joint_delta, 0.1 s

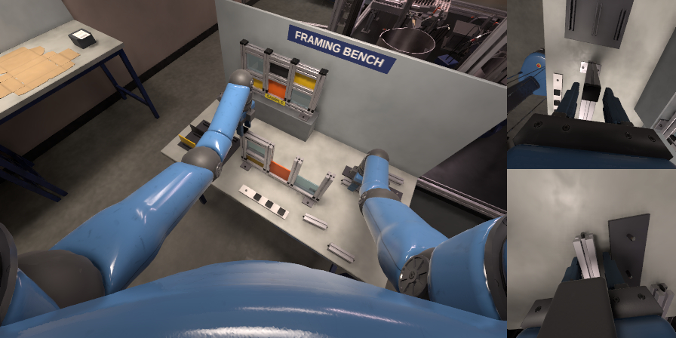R joints 31 35 35 0 -70 -87, 527 -480 16, -1 1 -100, 84 -55 -1, 42. L joints -17 50 49 0 -99 -107, 676 33 248, 0 1 -100, 83 -56 0, 45. Torso joints 845. Base. Camera 99 -1 909, 50 0 -87, -1 -100 0

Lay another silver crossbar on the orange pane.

R499505487499508502477 L504501519501479502487 B500500500
